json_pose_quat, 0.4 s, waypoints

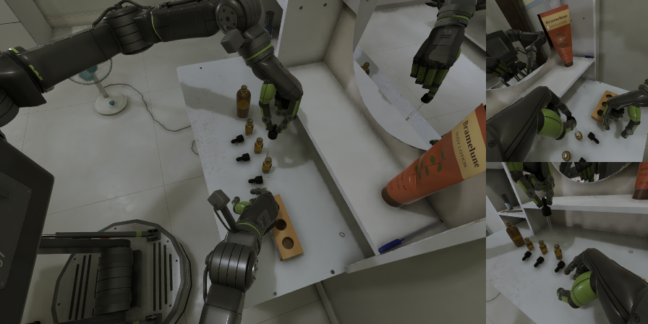R 499 55 55, -19 64 -74, 96 29 0, 17, tips 15 24 124, 15 69 125, 6 43 74, -10 40 66, -22 39 60. L 574 148 195, -13 -34 -93, -90 43 -3, 0, tips 15 -36 124, 16 -57 126, 6 -44 72, -10 -40 64, -21 -39 58. Base. Camera 428 -161 594, 13 50 -86, 98 -19 4
{"right": {"position": [0.499, 0.055, 0.055], "rotation": [0.286, -0.557, -0.749, -0.214], "gripper": 0.017, "thumb": [0.015, 0.024, 0.124], "index": [0.015, 0.069, 0.125], "middle": [0.006, 0.043, 0.074], "ring": [-0.010, 0.040, 0.066], "little": [-0.022, 0.039, 0.060]}, "left": {"position": [0.574, 0.148, 0.195], "rotation": [0.149, 0.521, -0.833, 0.112], "gripper": 0.000, "thumb": [0.015, -0.036, 0.124], "index": [0.016, -0.057, 0.126], "middle": [0.006, -0.044, 0.072], "ring": [-0.010, -0.040, 0.064], "little": [-0.021, -0.039, 0.058]}, "base": [0.000, 0.000, 0.000]}

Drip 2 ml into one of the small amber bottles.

{"right": {"little": [-0.021, 0.039, 0.060]}, "left": {"position": [0.576, 0.148, 0.192], "thumb": [0.015, -0.038, 0.124], "index": [0.017, -0.056, 0.125], "ring": [-0.010, -0.040, 0.065]}}
